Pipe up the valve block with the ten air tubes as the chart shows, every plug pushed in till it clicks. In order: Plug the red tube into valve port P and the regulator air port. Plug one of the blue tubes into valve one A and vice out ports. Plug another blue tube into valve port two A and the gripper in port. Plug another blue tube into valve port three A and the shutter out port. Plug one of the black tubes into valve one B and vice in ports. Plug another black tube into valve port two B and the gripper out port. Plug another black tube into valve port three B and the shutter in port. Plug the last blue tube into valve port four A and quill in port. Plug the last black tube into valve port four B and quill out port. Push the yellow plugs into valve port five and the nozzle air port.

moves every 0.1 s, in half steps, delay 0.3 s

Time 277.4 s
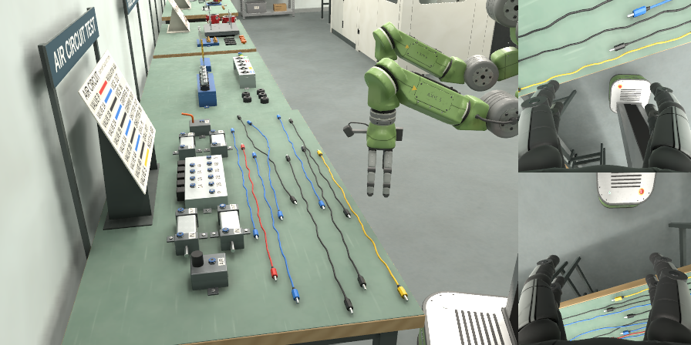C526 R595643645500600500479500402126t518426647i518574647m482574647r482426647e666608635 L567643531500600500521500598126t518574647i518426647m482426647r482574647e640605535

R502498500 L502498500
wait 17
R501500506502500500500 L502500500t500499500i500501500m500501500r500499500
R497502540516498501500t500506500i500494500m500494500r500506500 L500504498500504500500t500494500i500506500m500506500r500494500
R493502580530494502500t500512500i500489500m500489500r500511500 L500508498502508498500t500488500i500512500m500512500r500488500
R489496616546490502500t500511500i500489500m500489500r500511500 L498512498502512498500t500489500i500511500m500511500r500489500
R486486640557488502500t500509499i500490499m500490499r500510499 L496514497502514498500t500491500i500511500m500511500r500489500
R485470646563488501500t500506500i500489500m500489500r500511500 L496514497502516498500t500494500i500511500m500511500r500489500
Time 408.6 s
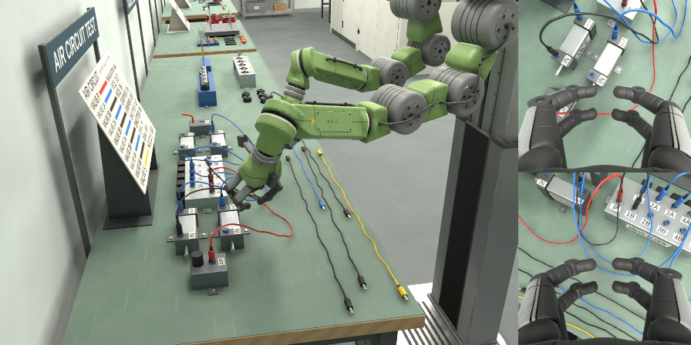C526 R503641583462588473442500581019t518482630i518518631m482518630r482482631e594605634 L486641504472589536581502558020t519518630i518482631m482482631r482518631e572593518

R521518630520476489500e508508524 L557518535481510490500
R518518632522476490500e504502521 L559520535479510490500
R518522632522476490500e499504518 L560522538479510490500
R521522630522476490500 L563522536480510488500
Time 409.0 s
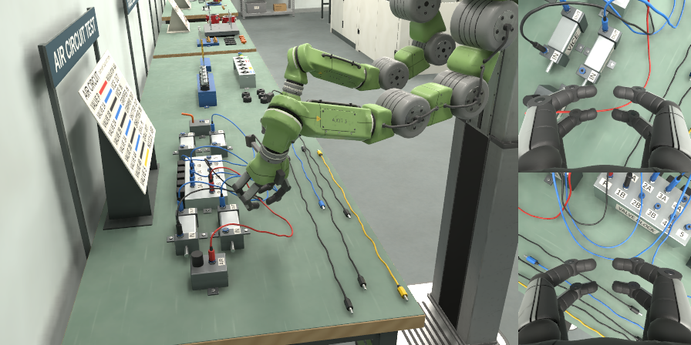C526 R506644602468592477433495574019t518482630i518518631m482518630r482482631e597607639 L493643508476592530584504555020t519518630i518482631m482482631r482518631e577597522

R521520630525474488500 L564522536480510488500
R521518630525474488500 L563522536478512488500
R520520632522476490500 L563522536478512488500
R518520632522476490500 L562524538480510488500
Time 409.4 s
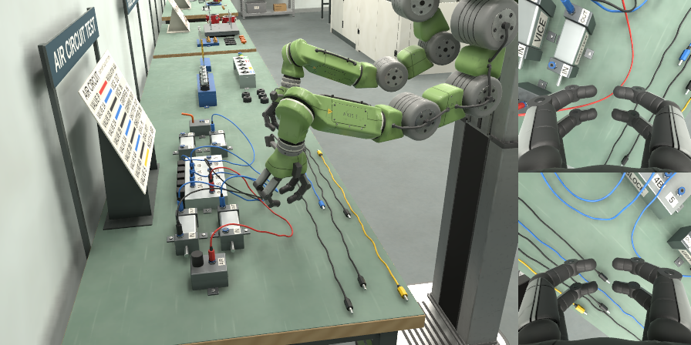C526 R510649630478597487420490559019t518482630i518518631m482518630r482482631e599608643 L506648515484597517588506548020t519518630i518482631m482482631r482518631e586603531

R519520630524476490500 L560524538479510490500
R518518625524476490500 L559522535479510490500
R516516611520480491500 L555520531481510490500
R516516601520482493500 L550518527483508491500
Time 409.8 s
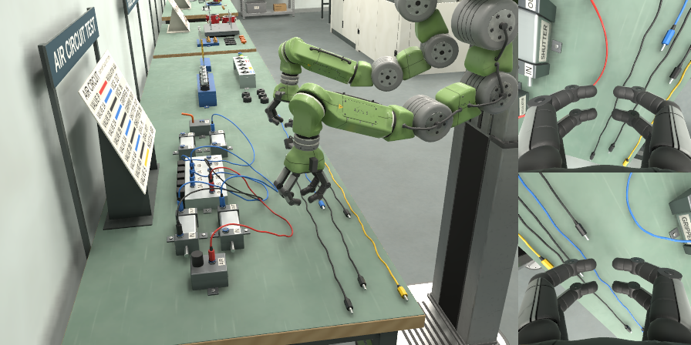C526 R514653655486599497411489543019t518482630i518518631m482518630r482482631e597609647 L517652521492600503591506541020t519518630i518482631m482482631r482518631e597608539

R515514594520482493500e497508508 L546518525485506491500e530516514
R513514594518482493500 L544518524485506491500
R513514594518482493500 L544518526485508491500
R513514594518482493500 L544518526485508491500
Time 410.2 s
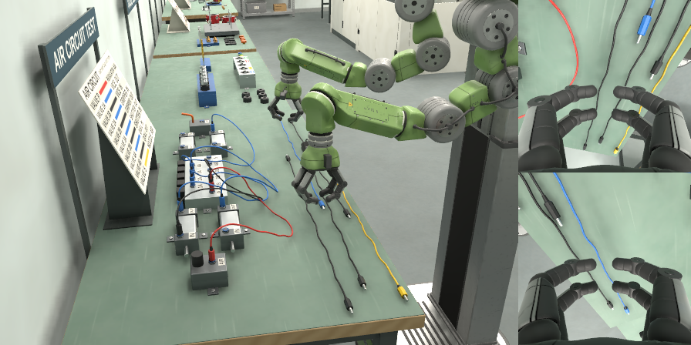C526 R518657683492599511404490525019t518482630i518518631m482518630r482482631e594611651 L531657529498599487594506533020t519518630i518482631m482482631r482518631e607611544

R514514592518482493500 L546518527485508491500
R514514592518482493500 L546518525485508493500
R516514592520482493500 L542516524485506493500
R514514590520482493500 L537516521487506494500
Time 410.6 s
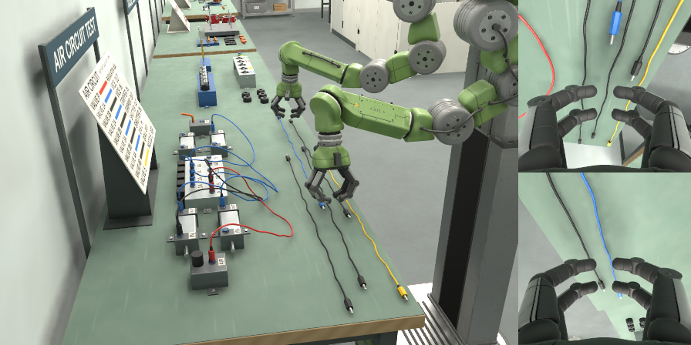C526 R520661704496598522401493510019t518482630i518518631m482518630r482482631e591613656 L540661534503597476596503527020t519518630i518482631m482482631r482518631e614613547

R511510573515484495500 L528510515491504494500
R507506552511488496500 L517506507
R505502527 L510504502498500498500
R502498509504498501500
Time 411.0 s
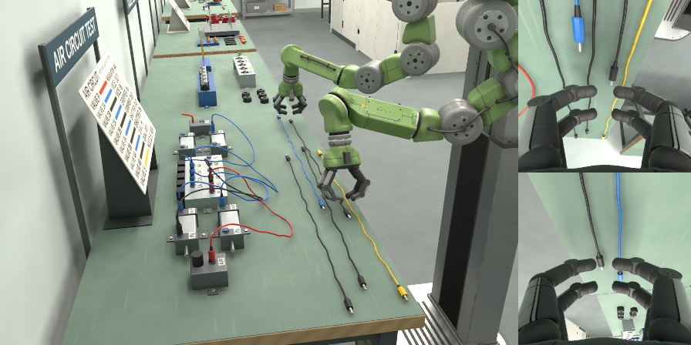C526 R523664724497594533400498496019t518482630i518518631m482518630r482482631e589615661 L549664540506594465598501521020t519518630i518482631m482482631r482518631e620614547

hold
hold
hold
hold
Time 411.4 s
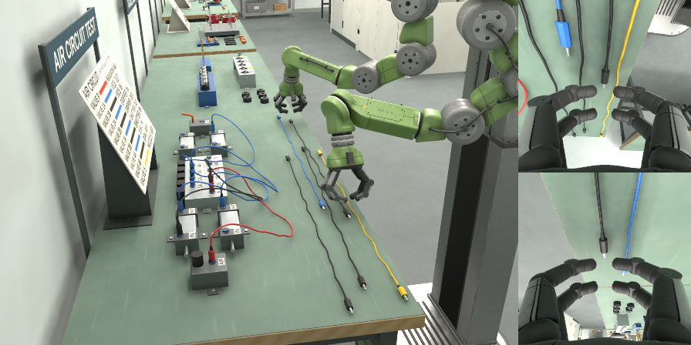C526 R524665732497593537400501491019t518482630i518518631m482518630r482482631e588616664 L551665541508592463598500521020t519518630i518482631m482482631r482518631e621614547

R502500498
hold
R502498498
Re498510502 Le500498500
hold
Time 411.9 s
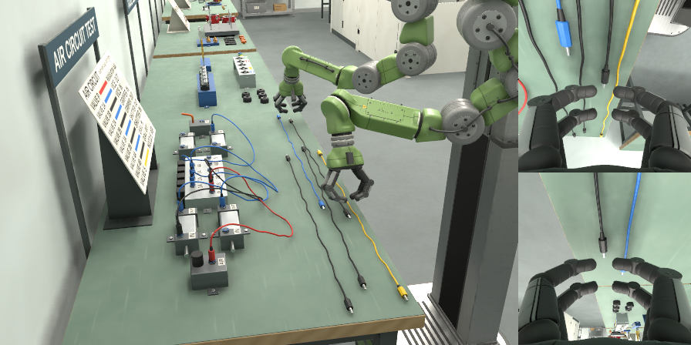C526 R524665732497593537400500491019t518482630i518518631m482518630r482482631e588616663 L551665541508593463598500521020t519518630i518482631m482482631r482518631e621614547

hold
R500498498506500501500 L500500498494502499500
R503502496514500503500 L500504500486502497500
R503504494524498502500 L500506500478502496500
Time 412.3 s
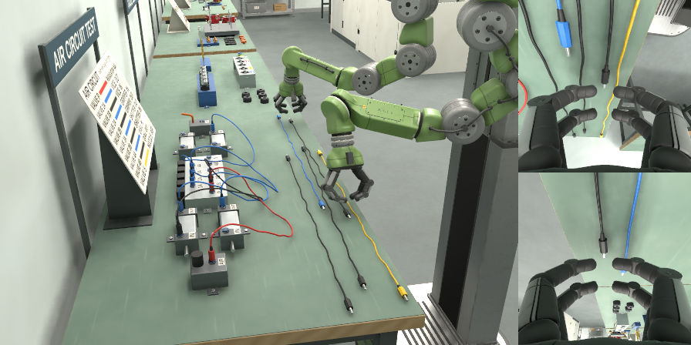C526 R524665732497593537400500491019t518482630i518518631m482518630r482482631e588617663 L551665541508593463598500521020t519518630i518482631m482482631r482518631e621614547

R503506492530498503500 L500506500470504497500
R504508491534498504500 L500508500466504496500
R504506491536498505500 L500508502467504494500
R504508491536496505500 L500508502469504494500
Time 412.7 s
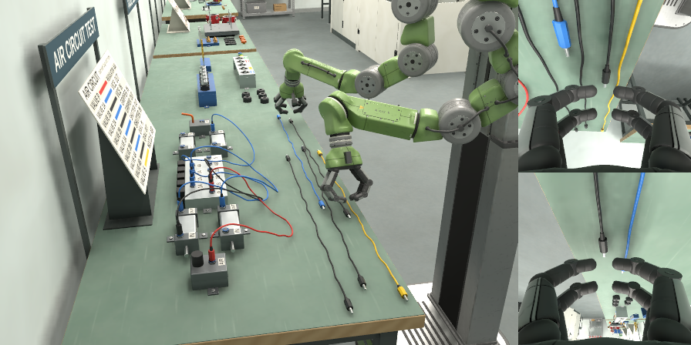C526 R524666732496590543400500491019t518482630i518518631m482518630r482482631e590619660 L551666541509590457598500520020t519518630i518482631m482482631r482518631e619614548

R503508492536496505500 L500510502468504496500
R503510492534498504500 L500512502468504496500
R504516491530498503500 L500516502470504495500
R501518492522498504500 L500518502480504496500
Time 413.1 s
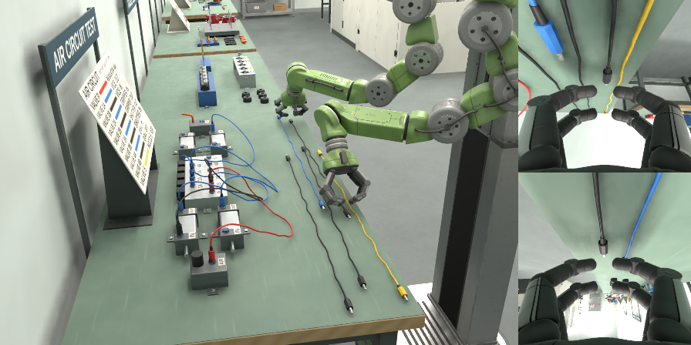C526 R524667730492574566401500488019t518482630i518518631m482518630r482482631e597625653 L550667540511574434599500517020t519518630i518482631m482482631r482518631e614615552

R503520496512498502500t500503500i500497500m500498500r500503500 L500520500492502499500t500497501i500503500m500503500r500497500
R502516498t500505500i500495500m500495500r500505500 L502516498t500495501i500506500m500505500r500495500
R502510498t500505500i500495500r500505500 L502510500500500502500t500495500m500505500r500495500
Rt500504500i500495500m500495500r500505500 L504506499t500496500i500506500m500505500r500495500
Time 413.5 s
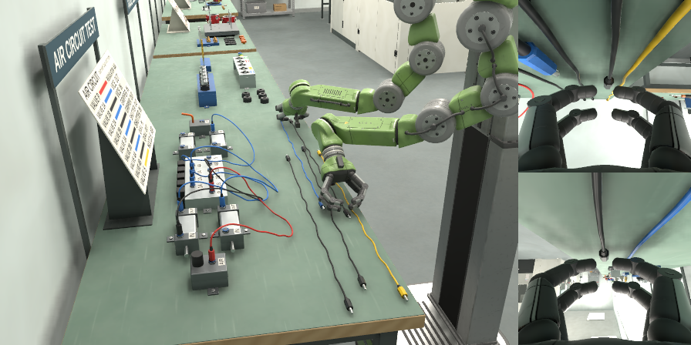C526 R524670729489560580401500487019t518482630i518518631m482518630r482482631e602628649 L550670541512559420599500514020t519518630i518482631m482482631r482518631e609616556

Rt500498500i500499500m500495500r500505500 Lt500496499i500506499m500505500r500495500
Rm500495500r500505500 Lt500501499i500501499m500505500r500495500
Rm500495500r500505500 Lm500505500r500495500
Rm500495500r500505500 Lm500505500r500495500
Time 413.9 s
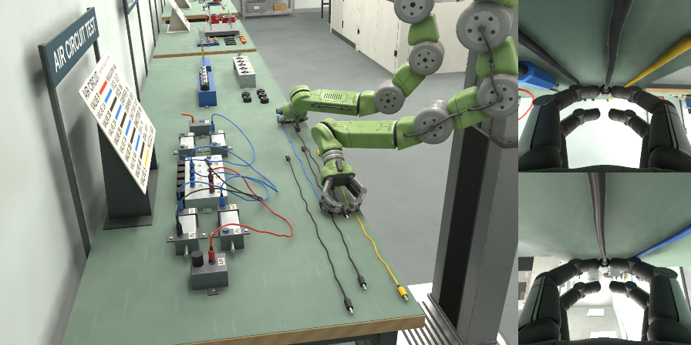C526 R524673729488557581401500486011t518487631i518514631m482514630r482487631e602629649 L550673541511557419599500514012t518514631i518486631m482487631r482513631e608617556

Rm500495500r500505500 Lm500505500r500495500
Rm500495500r500505500 Lm500506499r500494499
Rm500494500r500506499 L502502500m500506499r500494499
Rm500494499 Lt500495499i500505498m500507496r500493496
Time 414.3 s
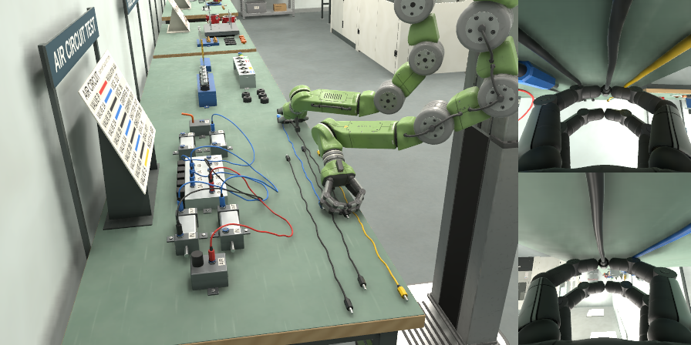C526 R524673729488557581401500486013t518485631i518513631m482507631r482493631e602629649 L550673541511557419599500514011t518515630i518488630m482493631r482507631e608617556

Rt500509496i500489494m500488491r500513491 L502500500t500488494i500516491m500517487r500483487
R502492498t500516491i500478486m500478482r500522482 L502494500t500482489i500525482m500526477r500474477
R502484498t500520487i500473479m500472474r500529473 L502486500t500481487i500527479m500528475r500472475
R503478496t500518488i500473480m500473476r500528475 L502482500t500483488i500525481m500526478r500474478
